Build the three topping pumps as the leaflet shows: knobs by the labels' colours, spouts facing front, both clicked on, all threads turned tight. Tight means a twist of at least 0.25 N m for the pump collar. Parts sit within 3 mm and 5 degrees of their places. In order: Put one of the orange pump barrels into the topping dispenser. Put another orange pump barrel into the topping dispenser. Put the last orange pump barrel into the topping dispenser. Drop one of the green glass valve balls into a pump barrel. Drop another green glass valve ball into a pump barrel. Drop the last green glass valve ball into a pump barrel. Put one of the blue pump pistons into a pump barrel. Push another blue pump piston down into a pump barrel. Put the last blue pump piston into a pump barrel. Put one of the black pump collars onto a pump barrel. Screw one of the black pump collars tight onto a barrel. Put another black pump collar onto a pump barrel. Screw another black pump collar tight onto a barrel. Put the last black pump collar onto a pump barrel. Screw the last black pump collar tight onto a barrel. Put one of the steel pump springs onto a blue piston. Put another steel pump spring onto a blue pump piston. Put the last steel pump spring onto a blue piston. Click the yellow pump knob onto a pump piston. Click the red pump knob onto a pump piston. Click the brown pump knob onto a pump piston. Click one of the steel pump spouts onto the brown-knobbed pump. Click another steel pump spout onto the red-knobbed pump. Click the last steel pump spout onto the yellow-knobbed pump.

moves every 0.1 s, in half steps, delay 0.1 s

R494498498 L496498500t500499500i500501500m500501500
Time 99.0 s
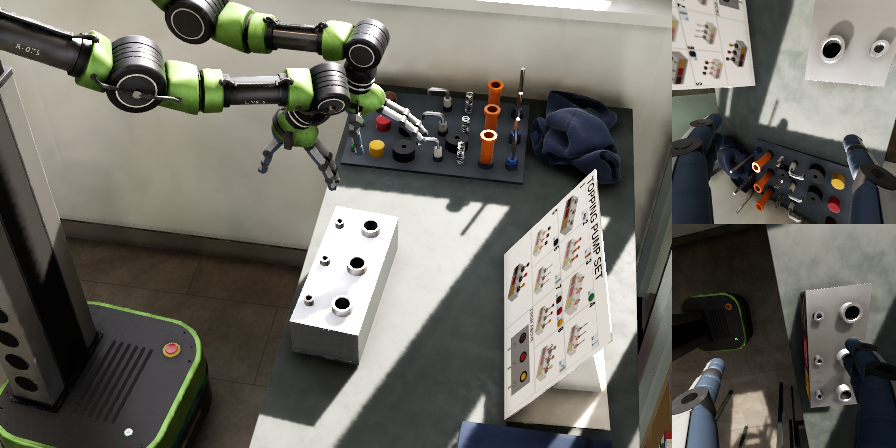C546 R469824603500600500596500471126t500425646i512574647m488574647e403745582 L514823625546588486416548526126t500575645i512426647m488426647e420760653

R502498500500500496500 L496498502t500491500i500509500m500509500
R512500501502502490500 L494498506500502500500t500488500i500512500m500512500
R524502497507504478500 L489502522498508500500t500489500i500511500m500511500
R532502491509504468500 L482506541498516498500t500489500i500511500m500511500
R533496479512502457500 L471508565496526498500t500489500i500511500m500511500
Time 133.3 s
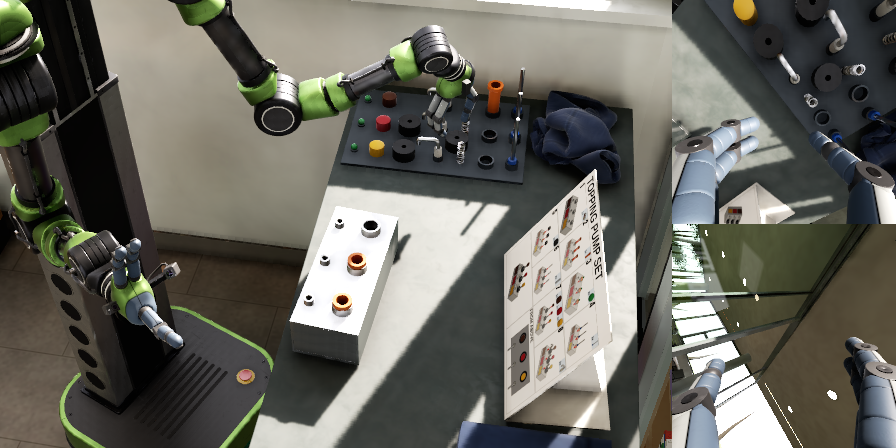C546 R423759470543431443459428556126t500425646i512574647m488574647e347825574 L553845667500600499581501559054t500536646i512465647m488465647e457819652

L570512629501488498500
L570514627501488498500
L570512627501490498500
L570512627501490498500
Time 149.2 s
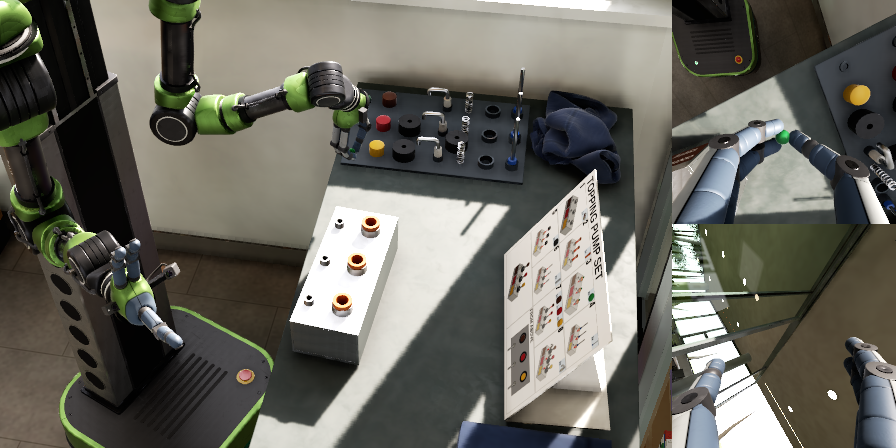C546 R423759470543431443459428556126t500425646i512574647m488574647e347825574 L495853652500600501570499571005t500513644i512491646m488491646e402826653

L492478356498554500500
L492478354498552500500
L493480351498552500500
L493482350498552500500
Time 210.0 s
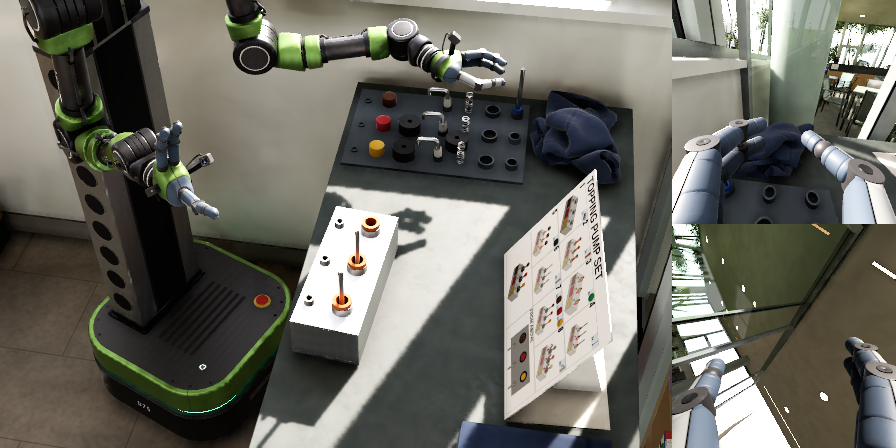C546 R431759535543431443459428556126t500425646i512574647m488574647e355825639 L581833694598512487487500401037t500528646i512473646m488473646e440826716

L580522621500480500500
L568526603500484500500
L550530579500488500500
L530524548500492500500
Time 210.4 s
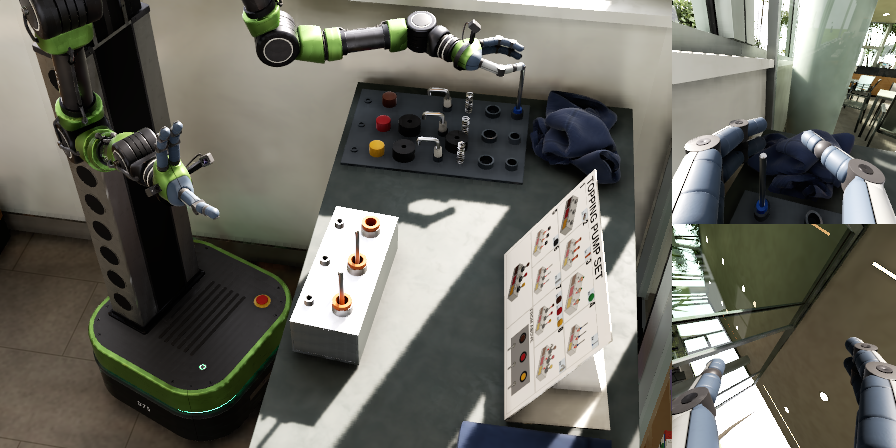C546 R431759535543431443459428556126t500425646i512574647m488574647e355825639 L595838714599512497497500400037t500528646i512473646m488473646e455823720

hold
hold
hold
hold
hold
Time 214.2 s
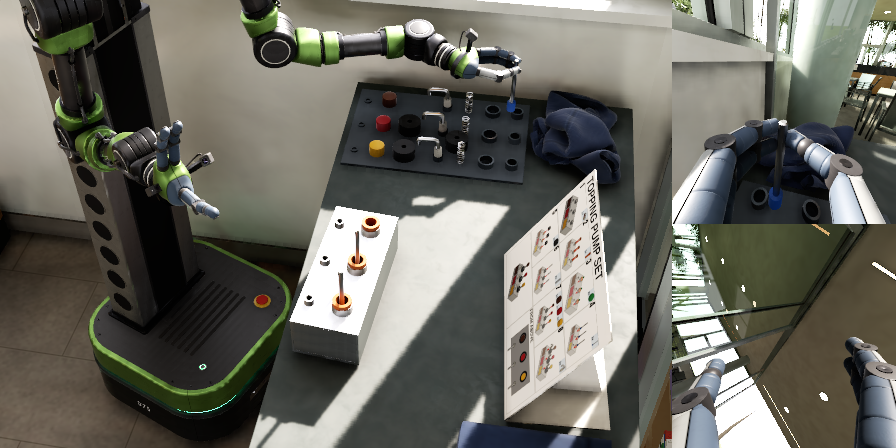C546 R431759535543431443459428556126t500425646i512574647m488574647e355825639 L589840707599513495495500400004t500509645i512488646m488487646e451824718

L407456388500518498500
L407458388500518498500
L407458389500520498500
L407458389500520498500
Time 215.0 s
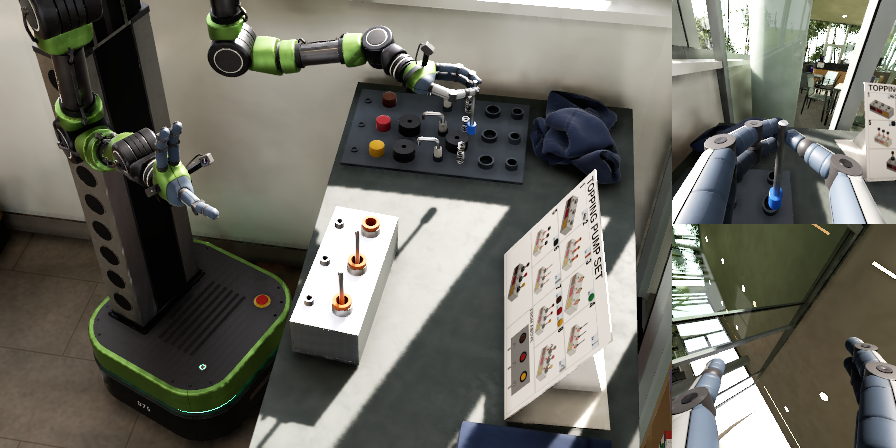C546 R431759535543431443459428556126t500425646i512574647m488574647e355825639 L560827671596513475475500403004t500509645i512488646m488487646e427827715

L407470388500526498500
L407472387500526498500
L407474388500528500500
L407476387500528500500i500511496m500511496
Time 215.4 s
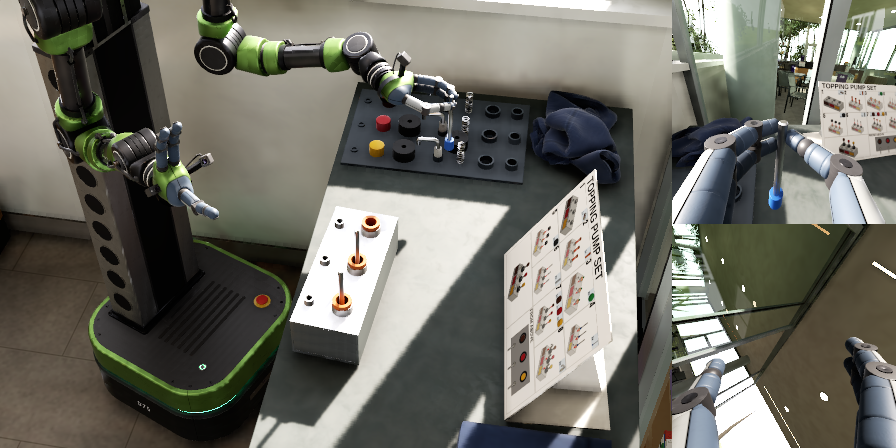C546 R431759534543431443459428556126t500425646i512574647m488574647e355825639 L546823653592512462462500407004t500509645i512488646m488487646e420827717

L407478388500528500500
L405482387500528500500
L405482387500528500500
L405484387500530500500
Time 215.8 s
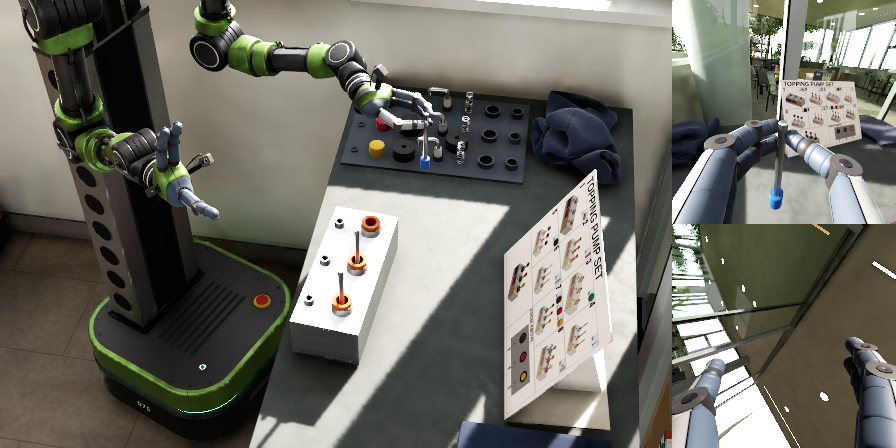C546 R431759534543431442459428556126t500425646i512574647m488574647e355825639 L531820635585512449449500414004t500509645i512488646m488487646e418827720

L407486387500530500500
L407486387498530500500
L407488387498528500500
L410490390500526500500
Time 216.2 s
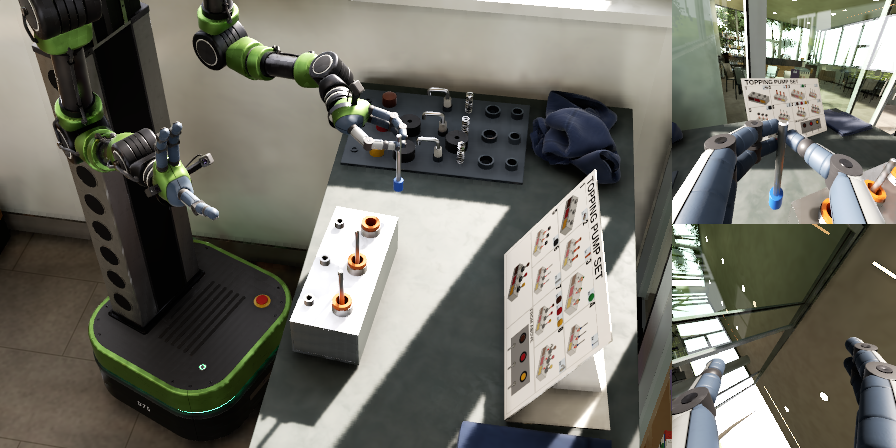C546 R431759534543431442459428556126t500425646i512574647m488574647e355825639 L514818614575512435435500424004t500509645i512488646m488487646e421827720

L422502408500522500500
L440510430500518498500
L463512457
hold
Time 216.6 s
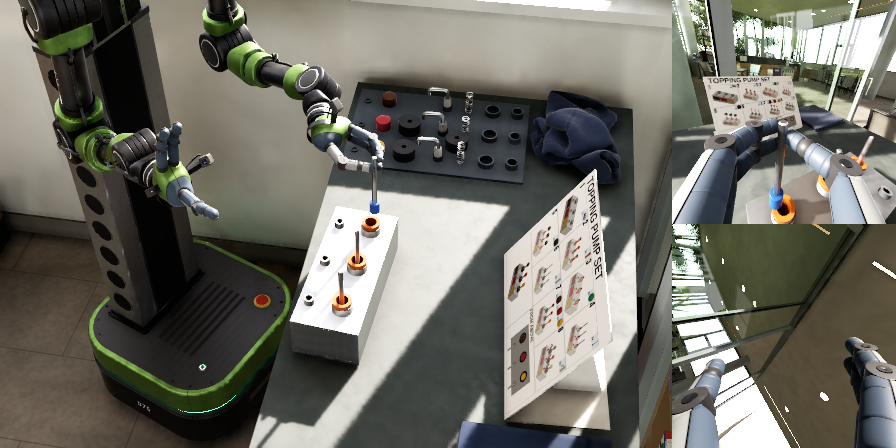C546 R431759534543431442459428556126t500425646i512574647m488574647e355825639 L504818601569512429428500431004t500509645i512488646m488487646e424827719

L492502494
L496500501
hold
hold
hold
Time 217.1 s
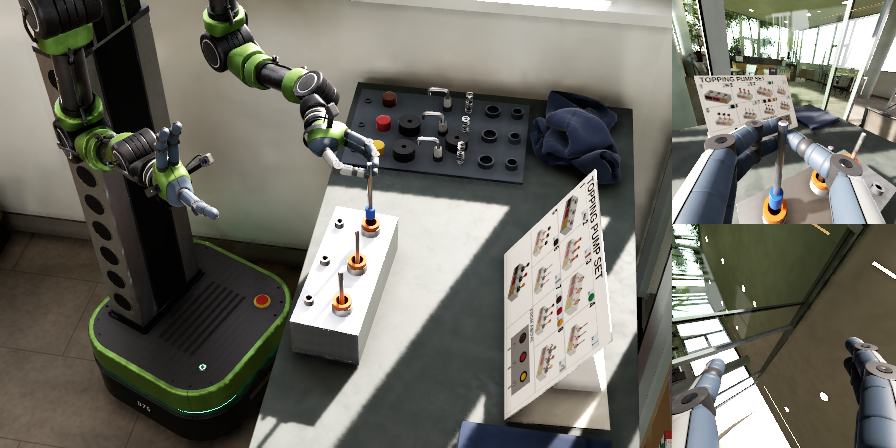C546 R431759534543431443459428556126t500425646i512574647m488574647e355825639 L503819600568512427427500432004t500509645i512488646m488487646e424827718

Lt500488495i500511495
L499498504
hold
hold
hold
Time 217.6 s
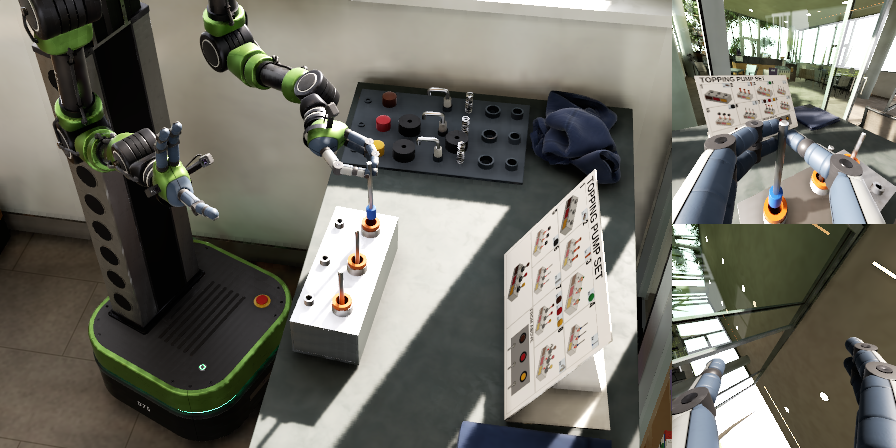C546 R431759534543431443459428556126t500425646i512574647m488574647e355825639 L503819600568512427427500432004t500509645i512488646m488488646e424827718

hold
L500508500499500504500
L502518500499500506500
L502526500
L500526500
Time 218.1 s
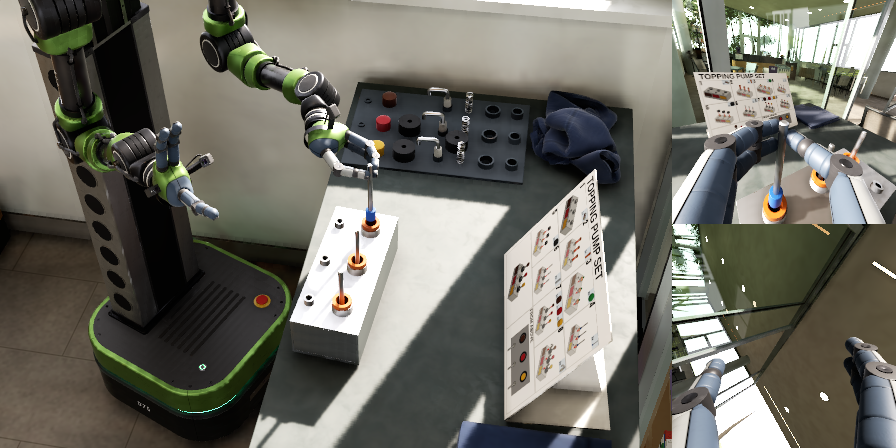C546 R431759534543431443459428556126t500425646i512574647m488574647e355825639 L503821600567513427427499432004t500509645i512488646m488488646e424827718

L500520502
L499510502
hold
hold
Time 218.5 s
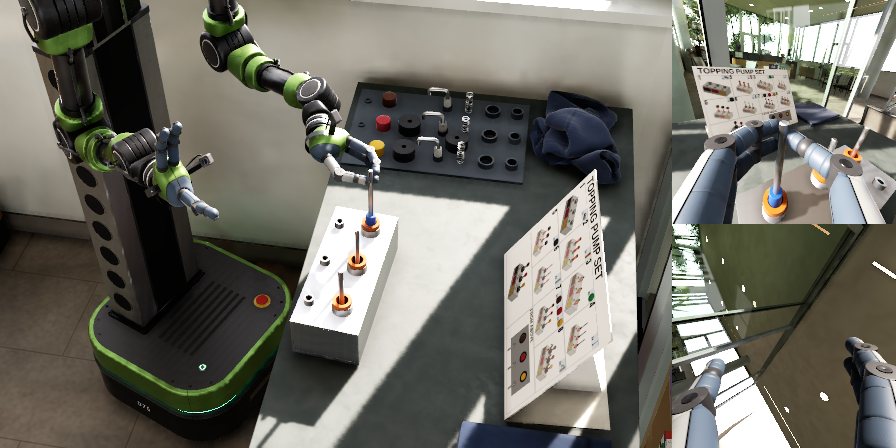C546 R431759534543431443459428556126t500425646i512574647m488574647e355825639 L503824600567514427427498432004t500509645i512488646m488488646e424827718

hold
L498512500t500482491i500515493m500515493
L498528500t500481490i500516493m500517492
L498544500t500480490
L498562500i500516493
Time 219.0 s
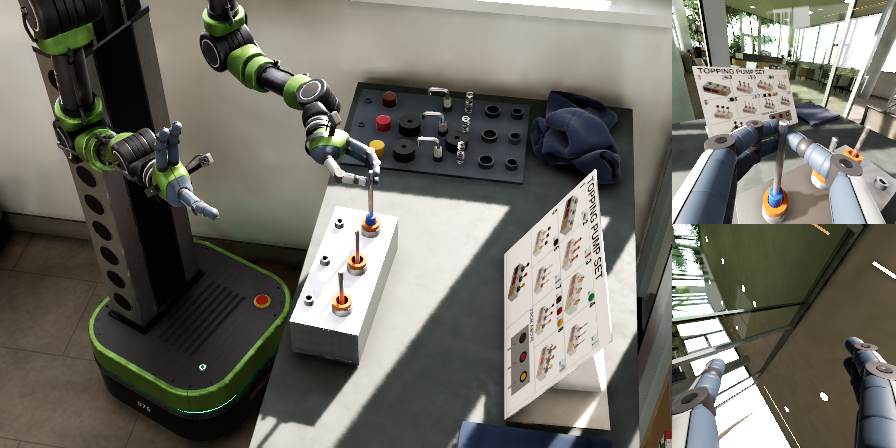C546 R431759535543431443459428556126t500425646i512574647m488574647e355825639 L503826600567512427427498432003t500509645i512489646m488488646e424827718

L499574502
L498576500
L498574500
L498566500
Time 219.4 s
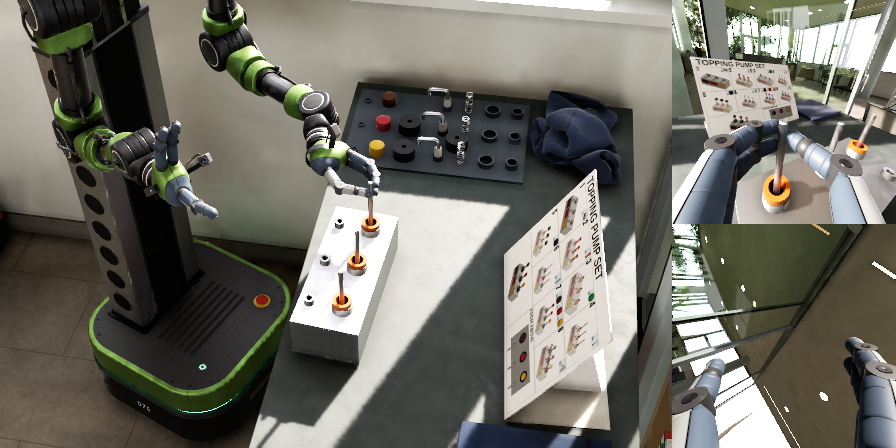C546 R431759535543431443459428556126t500425646i512574647m488574647e355825639 L503834599567512427427498432003t500509645i512489646m488488646e424827719

L499550502
hold
hold
hold
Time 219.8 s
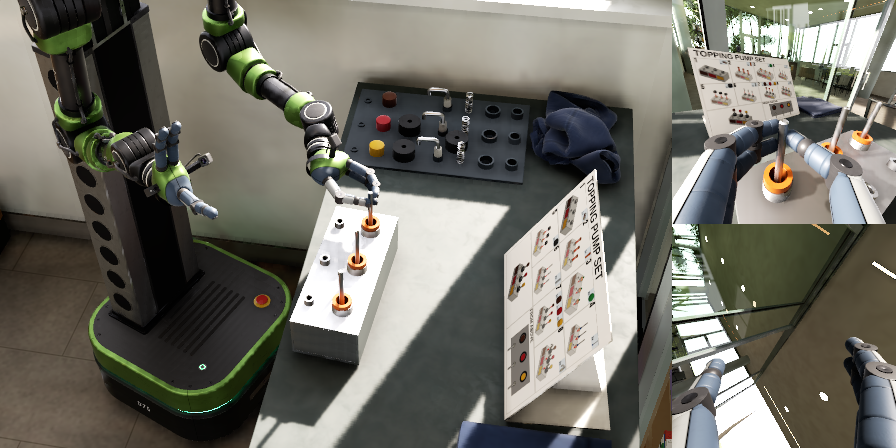C546 R431759535543431443459428556126t500425646i512574647m488574647e355825639 L503839599567512427427498432003t500509645i512489646m488488646e424827719

hold
L499508502t500485493i500513495m500513495
L499500502t500495498i500504499m500505499
L499498502t500501500i500499500m500499500
Lt500502500i500498500m500498500
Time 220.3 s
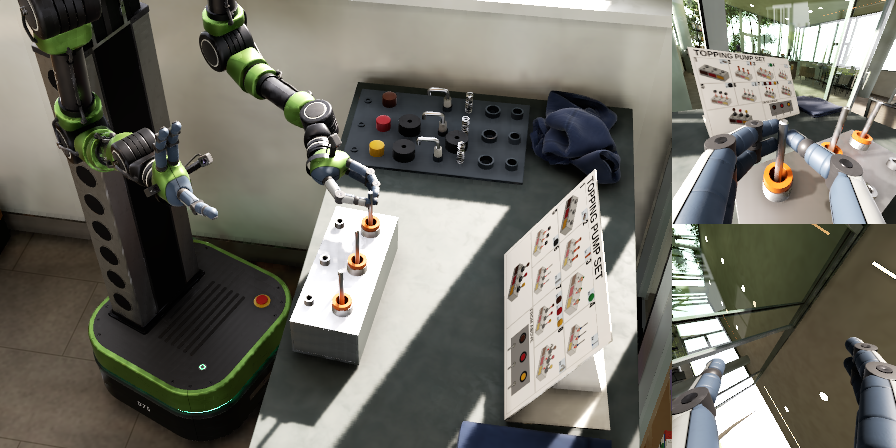C546 R431759535543431443459428556126t500425646i512574647m488574647e355825639 L503839600567513427427498432005t500510645i512488646m488487646e424827719

L500500500500500502500t500503500i500497500m500497500
L498496500t500504500i500496500m500496500
L498484500t500514500i500488500m500488500
L499472502t500521500i500481500m500481500
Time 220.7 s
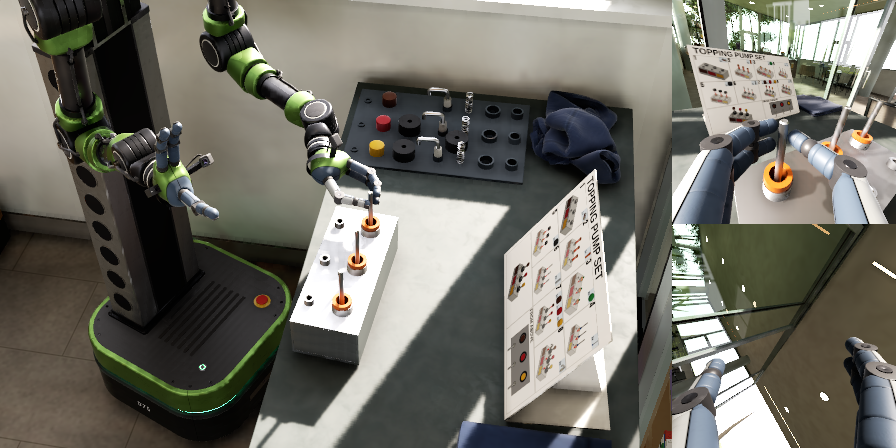C546 R431759534543431442459428556126t500425646i512574647m488574647e355825639 L503839599567514427427498432013t500514645i512484646m488483646e424827719

L499474502t500526500i500475500m500475500
L499482502t500520500
Lm500490500
Lm500496500
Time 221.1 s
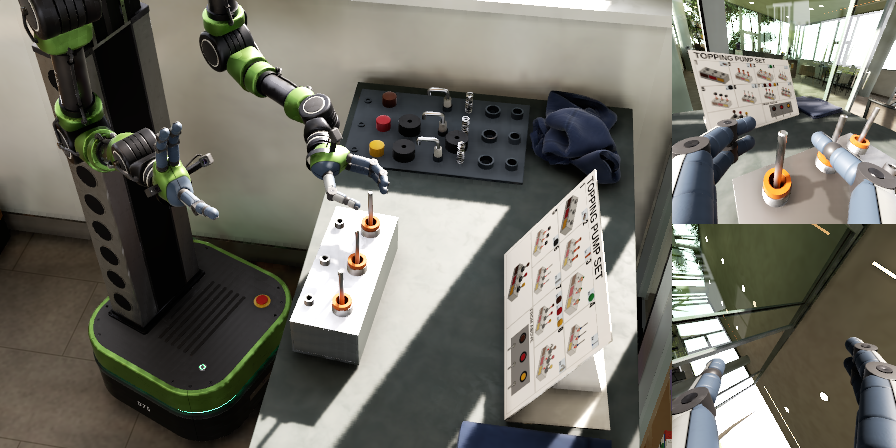C546 R431759534543431443459428556126t500425646i512574647m488574647e355825639 L503835599567514427427498432064t500541646i512460647m488459647e424827719

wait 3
R499490502e500492500 L499490502e500492500
R499478502e500478500 L499476502e500478500
R499460502e500462500 L499460502e500462500
R497444503e501452498 L499444502e500450500
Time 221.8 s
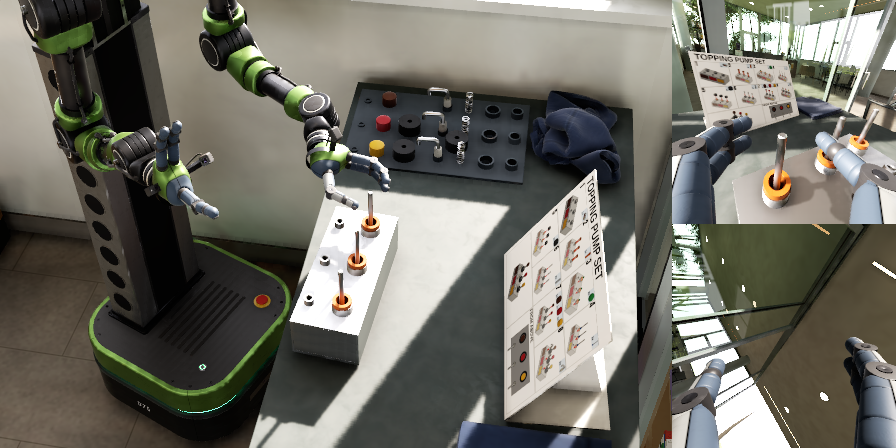C546 R431758534543431442459428556126t500425646i512574647m488574647e355824639 L503834599567514427427498432069t500544646i512457646m488457647e424826719

R497432503e505446495 L499432502e500446500
R497434503e503446495 L498434500e500444500
R499438502e501446498 L498438500e500444500
R499442502e500444500 L498444500e500444500
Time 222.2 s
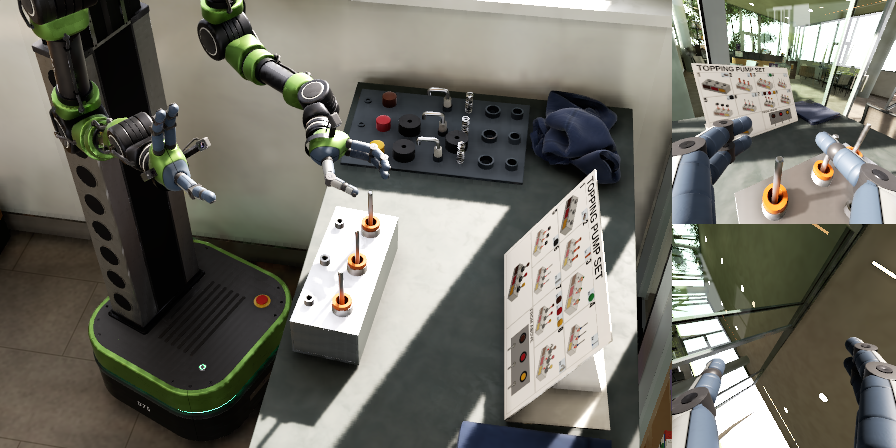C546 R431749534543431442459428556126t500425646i512574647m488574647e355816638 L503825600567514427427498432069t500544646i512457646m488457647e424818719

R499442502e500444500 L499442502e500444500
R499440502e500444500 L499442502e500444500
R499442502e500444500 L499442502e500444500
R497442503e500444500 L499442502e500444500
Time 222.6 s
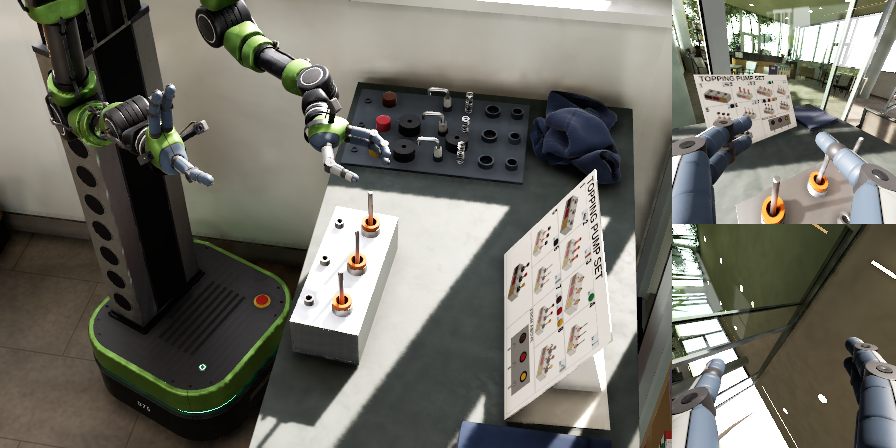C546 R431739534543431442459428556126t500425646i512574647m488574647e356807638 L503816599567514427427498432069t500544646i512457646m488457647e424809719

R497446503e499444502 L498446500e500444500
R497456503e496442507 L498454500e500444500
R499470502e496456507 L498470500e500456500
hold
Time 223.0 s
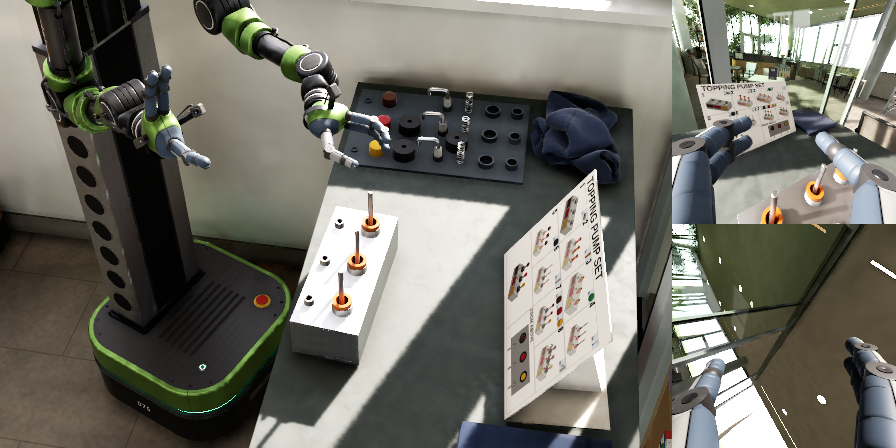C546 R431731534543431442459428556126t500425646i512574647m488574647e355798638 L503807599567514427427498432069t500544646i512457646m488457647e424800719

L499494502
hold
hold
L504492524508500482500
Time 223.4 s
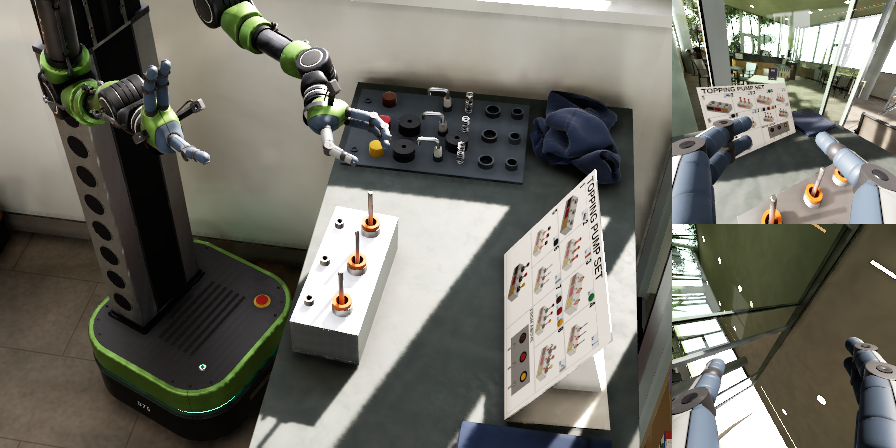C546 R431729534543431443459428556126t500425646i512574647m488574647e355795639 L503805599567514427427498432069t500544646i512457646m488457647e424797719

L509490547517500461500
L514496577529500440500
R497498503 L520506594536500426500
L523518604543502420500
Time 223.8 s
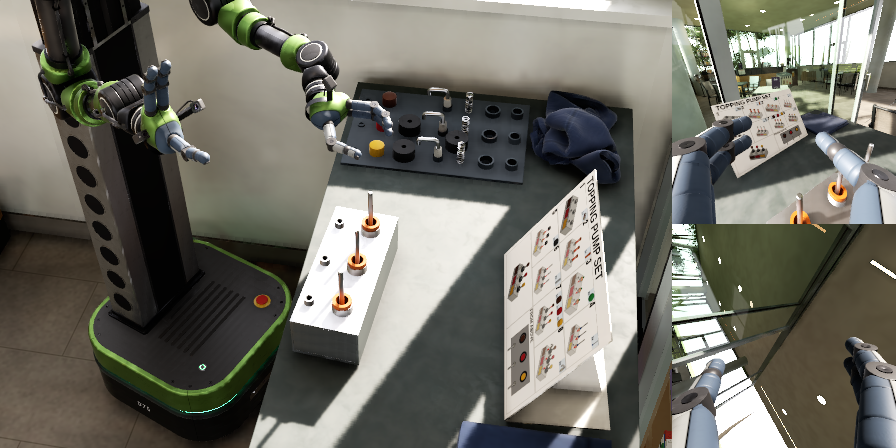C546 R431729534543431443459428556126t500425646i512574647m488574647e355795639 L505805609570504428430526433069t500544646i512457646m488457647e419796723

L526526607546504419500
L526528609549508420500
L527530611551510422500
L527532611554514425500
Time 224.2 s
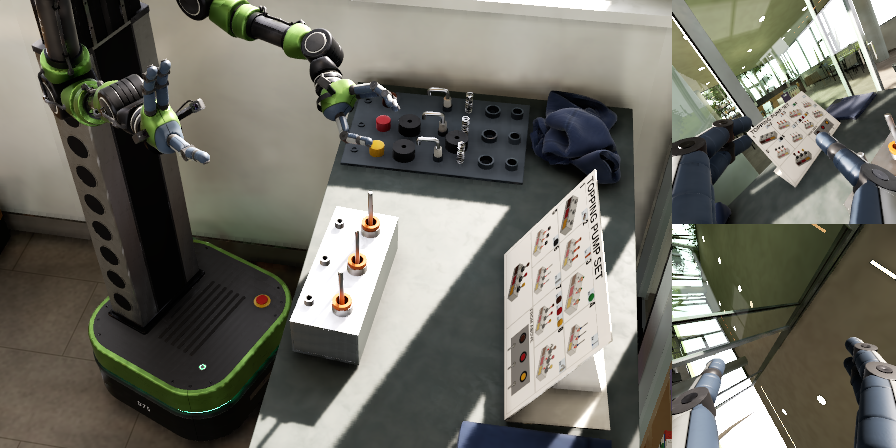C546 R431729535543431443459428556126t500425646i512574647m488574647e355795639 L509808624567493426446564445069t500544646i512457646m488457647e413795726

L527532611557516427500
L527534613559518430500
L527536613562520434500
L529536612565524437500
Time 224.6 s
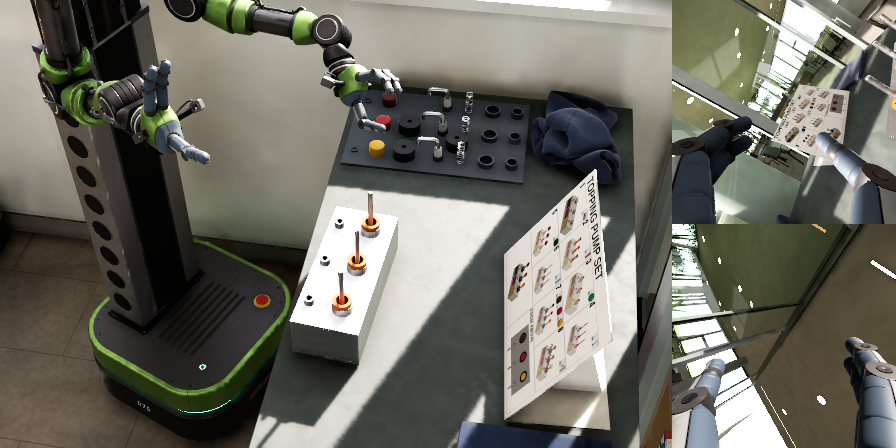C546 R431729535543431443459428556126t500425646i512574647m488574647e355795639 L514813641556492418475593474069t500544646i512457646m488457647e407795724

L529538612566526441500
L529538612569528444500
L529540610572530448500
L529542610575532453500
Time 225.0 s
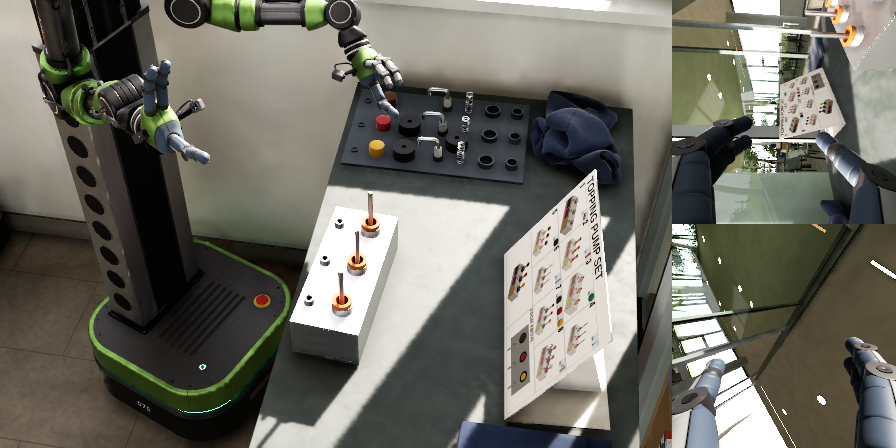C546 R431729534543431443459428556126t500425646i512574647m488574647e355795639 L518820659543507410507599511069t500544646i512457646m488457647e407795718

L530544610578532457500
L530546608579534462500
L530548606580536466500
L529552602582536472500
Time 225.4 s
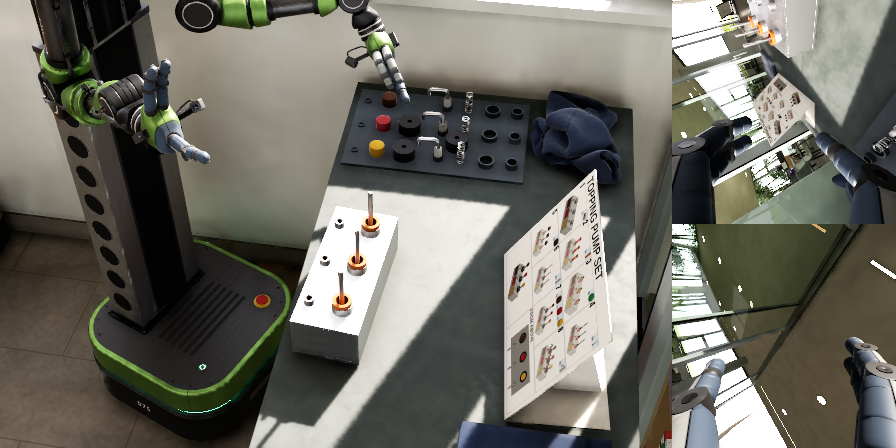C546 R431729535543431443459428556126t500425646i512574647m488574647e355795639 L523828676531536412534582546069t500544646i512457646m488457647e412796715

L528558598583538478500
L527566594585538484500
L525574587586538490500
L523582577587536496500
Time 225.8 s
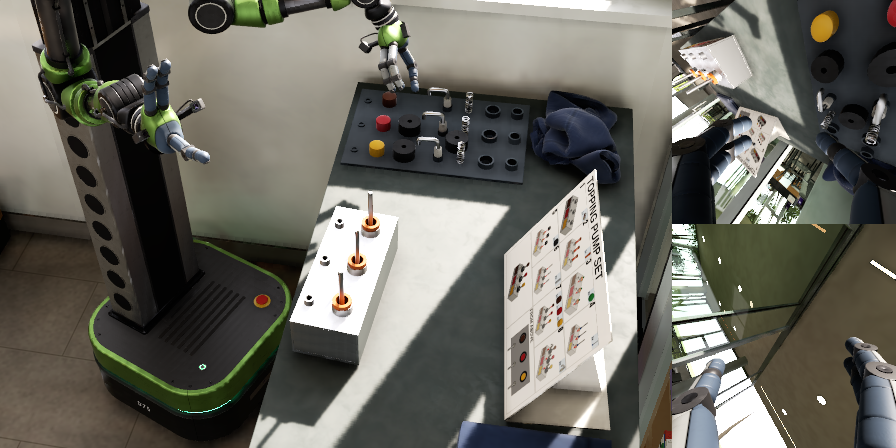C546 R431729535543431443459428556126t500425646i512574647m488574647e355795639 L527839692521569431555551567069t500544646i512457646m488457647e419797715

L520590567589536501500
L517600554588536508500
L514606540585534512500
L510600524576530515500
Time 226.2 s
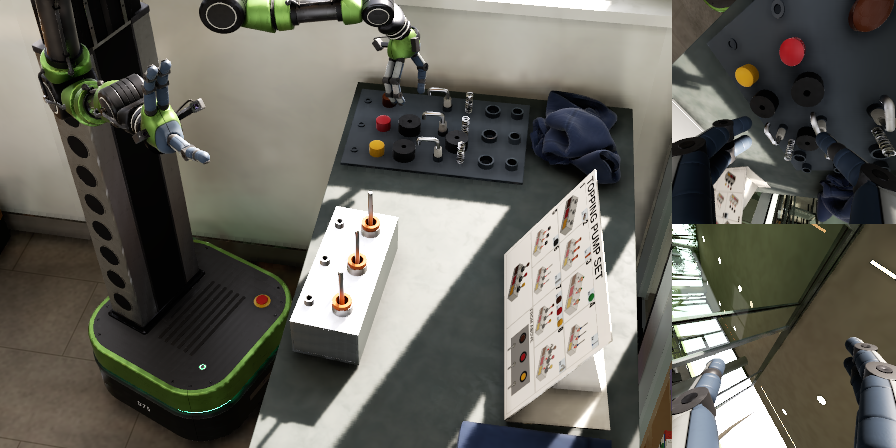C546 R431729535543431443459428556126t500425646i512574647m488574647e355795639 L530855703509594467569518570069t500544646i512457646m488457647e426797715

L507586511561524514500
L503556503539516509500
hold
L496510501
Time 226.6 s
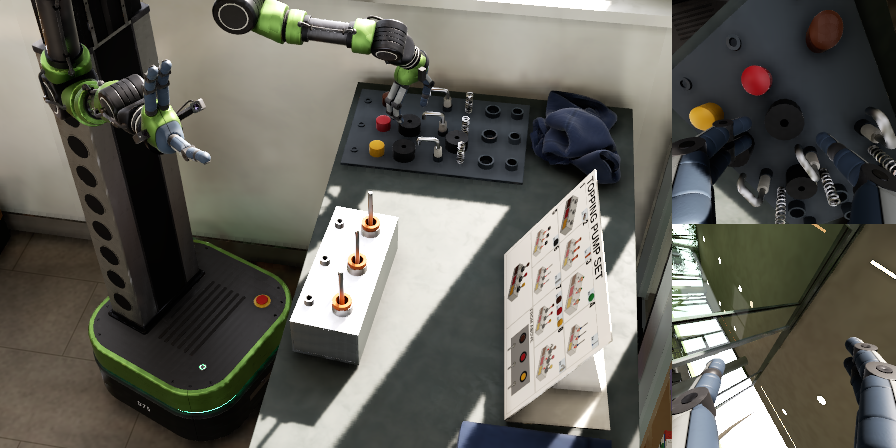C546 R431729534543431443459428556126t500425646i512574647m488574647e355795639 L531868706500600498577501564069t500544646i512457646m488457647e434797714

hold
hold
hold
hold
hold
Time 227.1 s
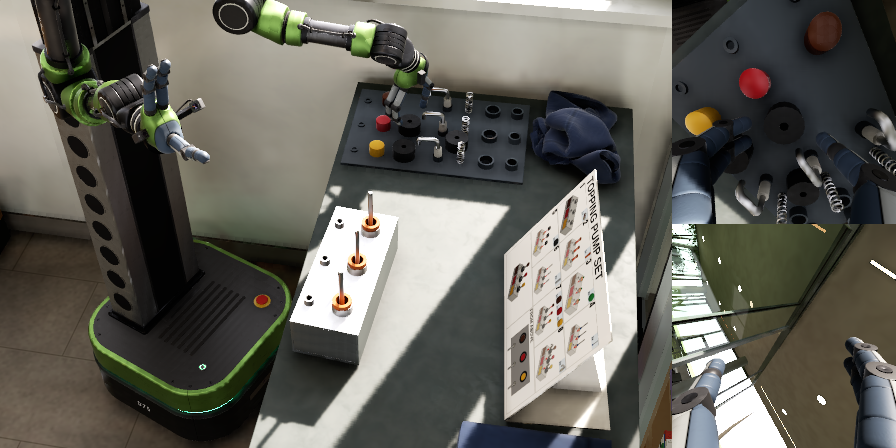C546 R431729535543431443459428556126t500425646i512574647m488574647e355795639 L531869706500600500577500563069t500544646i512457646m488457647e434797713

L500500500
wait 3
L498516500t500495500i500505500m500505500
L500532502
L499544502t500495500i500505500m500505500
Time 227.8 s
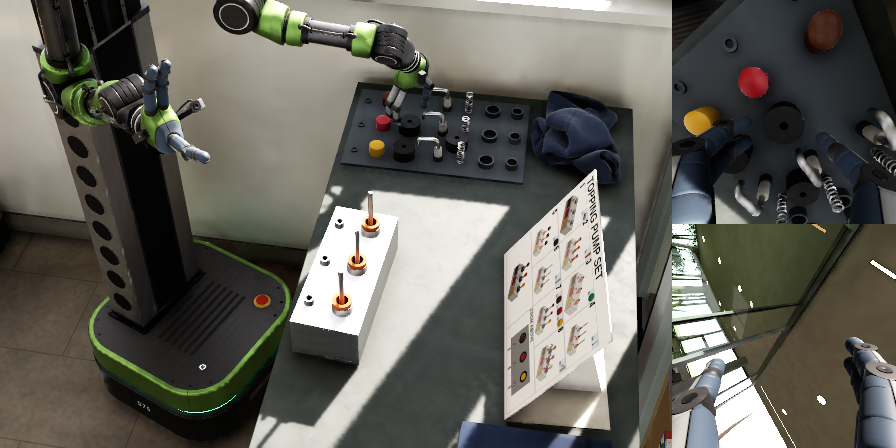C546 R431729535543431443459428556126t500425646i512574647m488574647e355795639 L531870706500600500577500563068t500543646i512458646m488458647e435797713

L500546502t500495500i500505500m500505500
L499534502t500495500i500505500m500505500
Lt500495500i500505500m500505500
Lt500495500i500505500m500505500
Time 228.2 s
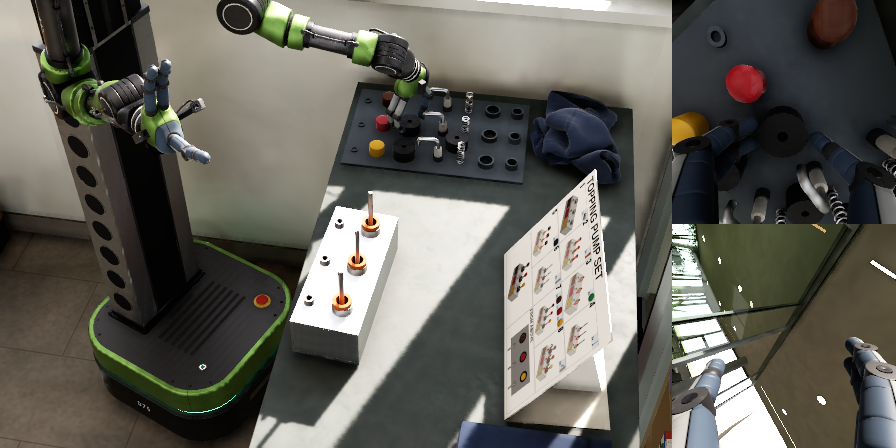C546 R431729535543431443459428556126t500425646i512574647m488574647e355795639 L531877706500600500577500563055t500537646i512464646m488464647e437796713

Lt500495500i500505500m500505500
Lt500499500i500505500m500505500
Lt500494498m500504499
Lt500486496i500508498m500509498
Lt500480494i500512497m500513497
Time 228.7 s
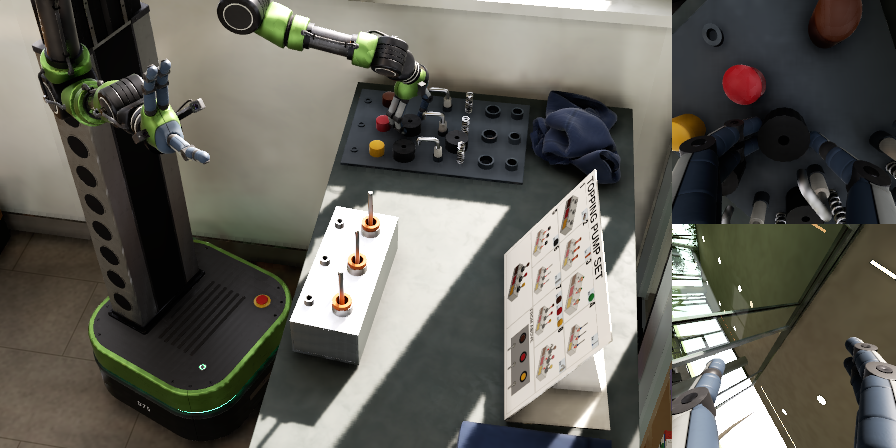C546 R431729535543431443459428556126t500425646i512574647m488574647e355795639 L531877706500600500577500563048t500534646i512469647m488469647e437796713

Lt500482495i500513497
Li500514497m500515497
Lt500483496
L495488503500498500500
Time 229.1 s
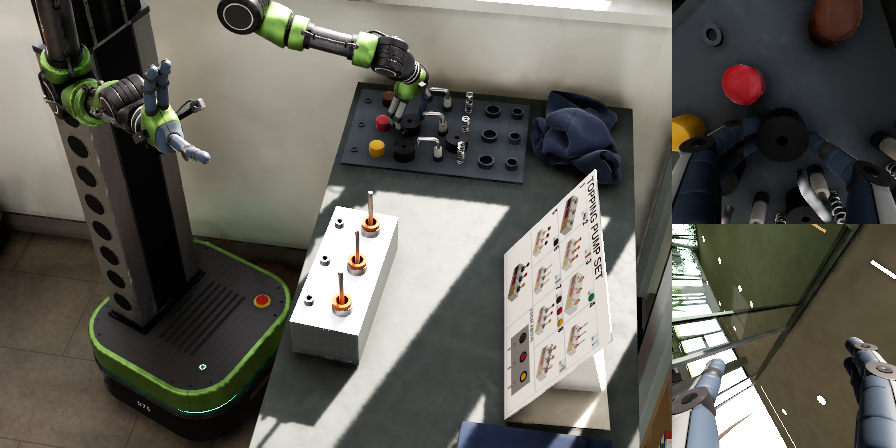C546 R431729535543431443459428556126t500425646i512574647m488574647e355795639 L531877706500600500577500563045t500531645i512468646m488468647e437796713

L493476506
L492460502500496500500
L491446490
L488430460500500500500
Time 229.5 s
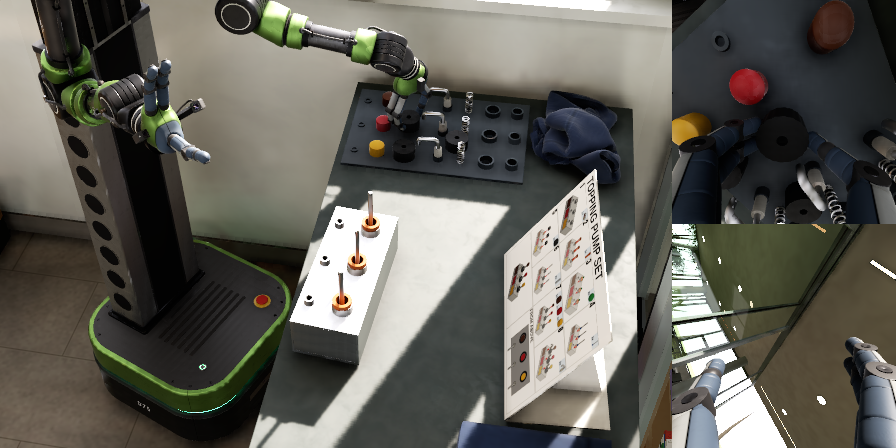C546 R431729535543431443459428556126t500425646i512574647m488574647e355795639 L530873706500600500576500565045t500531645i512468646m488468647e435797713

L485418428500504500500
L480414398500510500500
L475416380500512500500
L474422373500514500500
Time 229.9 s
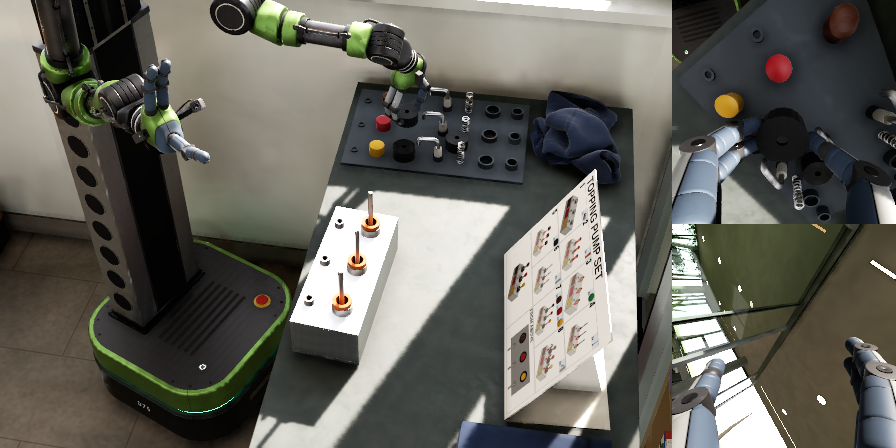C546 R431729535543431443459428556126t500425646i512574647m488574647e355795639 L528861695500600500578500563045t500531645i512468646m488468647e433797713

L472426367500516500500
L472428365500516500500
L474430364498516500500
L473434362499514502500
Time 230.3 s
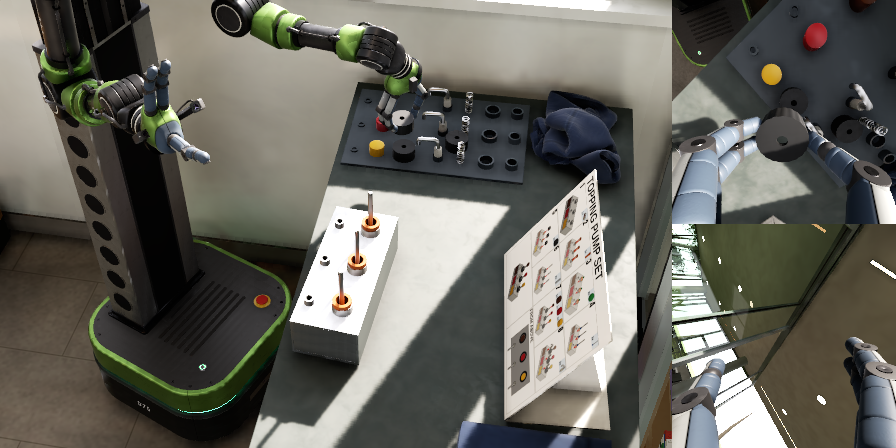C546 R431729534543431442459428556126t500425646i512574647m488574647e355795639 L524850674501600501583499556045t500531645i512468646m488468647e435797710

L473436362499514502500
L471440361499514502500
L470442359498512500500
L470444359498512500500
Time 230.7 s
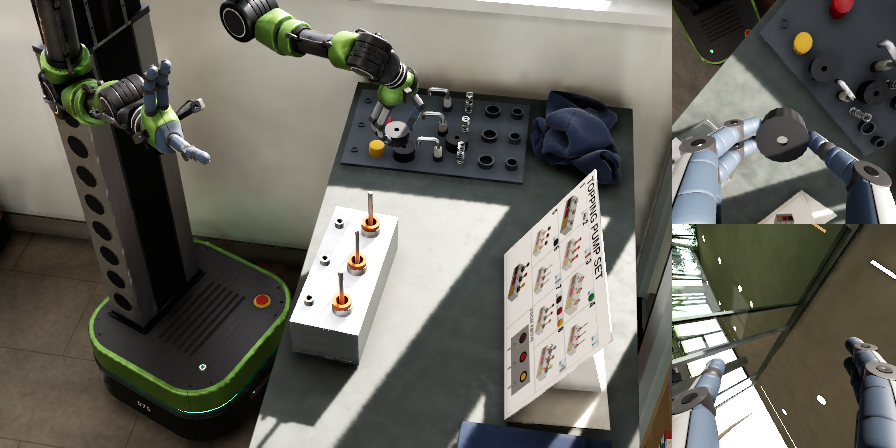C546 R431729534543431442459428556126t500425646i512574647m488574647e355795639 L520840652500600500587500549045t500531645i512468646m488468647e441795703

L470446359500510500500
L472448359500508500500
L472450357500508500500
L471454355
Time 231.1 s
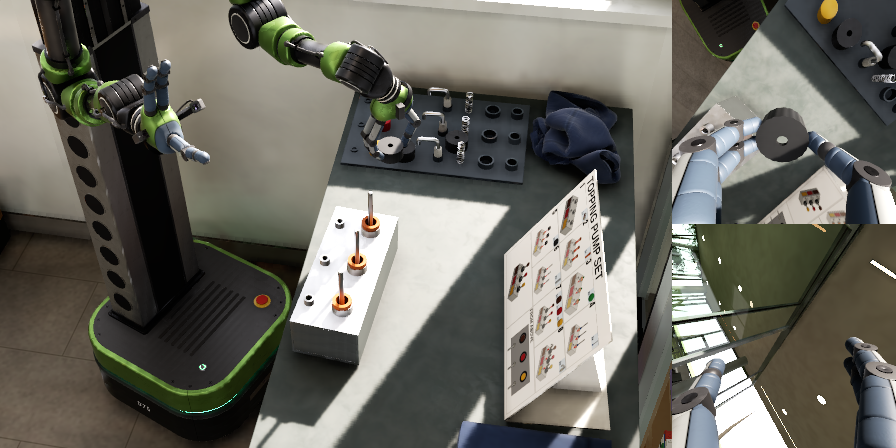C546 R431729534543431442459428556126t500425646i512574647m488574647e355795639 L515832629500600501590499545045t500531645i512468646m488468647e447791690

L469456355498506500500
L469458355
L471462361
L475476380
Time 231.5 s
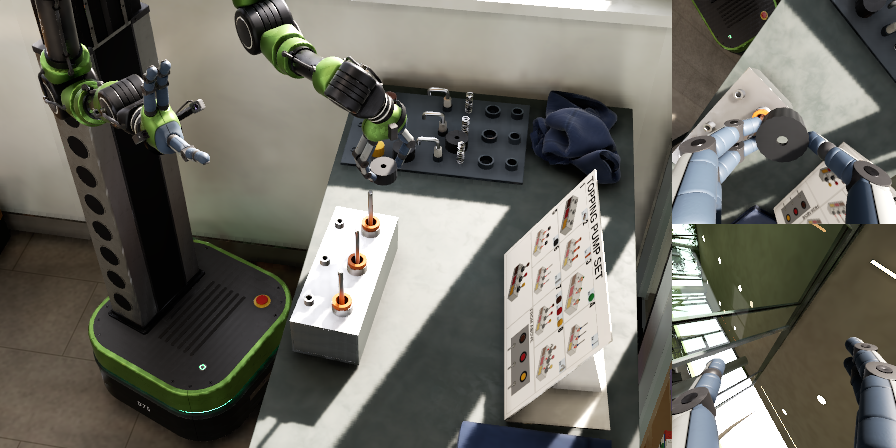C546 R431729534543431442459428556126t500425646i512574647m488574647e355795639 L511825606500600500591500542045t500531645i512468646m488468647e451784674

L480492408
L487500446
hold
hold
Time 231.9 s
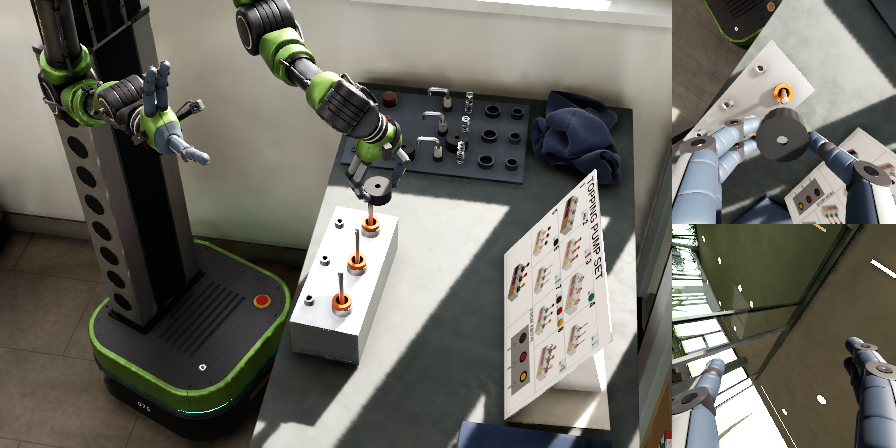C546 R431729534543431442459428556126t500425646i512574647m488574647e355795639 L508824591500600500591500542045t500531645i512468646m488468647e453776662

hold
hold
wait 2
R499498502
hold
